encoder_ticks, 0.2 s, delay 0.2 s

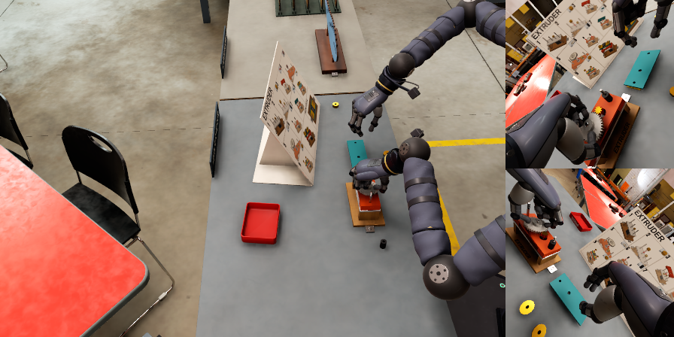R joints 79 63 -94 117 61 -47 31, 503 -198 957, 0 0 -100, 83 56 0, 25, tips 15 27 124, 23 66 125, 6 67 125, -10 40 66, -22 39 59. L joints 44 25 -64 117 22 -89 55, 474 20 926, 0 0 -100, -96 27 0, 16, tips 17 -25 106, 18 -69 107, 6 -43 74, -10 -40 66, -22 -39 59. Torso joints 742. Base. Camera 488 973 1923, 23 -68 -70, -96 -25 -7
2952,2761,974,3383,2741,1519,2395,25,15,27,124,23,66,125,6,67,125,-10,40,66,-22,39,59,2554,2332,1319,3384,2299,1036,2678,16,17,-25,106,18,-69,107,6,-43,74,-10,-40,66,-22,-39,59,742,0,0,2048

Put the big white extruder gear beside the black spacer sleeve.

2952,2760,974,3383,2741,1518,2395,25,15,26,124,23,66,125,6,67,125,-10,40,66,-21,39,60,2554,2332,1320,3383,2297,1034,2680,9,17,-30,106,17,-64,107,6,-43,75,-10,-40,66,-21,-39,59,742,0,0,2048
